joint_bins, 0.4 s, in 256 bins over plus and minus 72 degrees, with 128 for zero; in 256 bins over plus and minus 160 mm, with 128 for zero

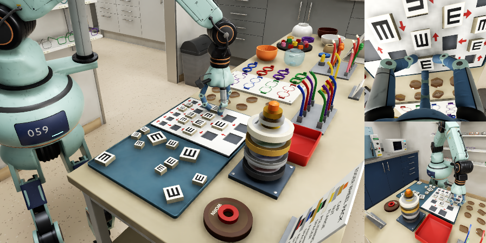R joints -58 51 82 -10 44 -95, 289 502 28, 0 0 -100, -93 36 0, 34, tips 0 -26 146, 22 13 146, -21 12 146. Torso joints 275. Base. Camera 905 -59 485, -70 48 -52, 57 82 -2

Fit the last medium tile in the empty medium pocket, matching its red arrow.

128 128 128 128 128 128 71 128 122 129 133 132 129 124 130 129 128 128 128 128
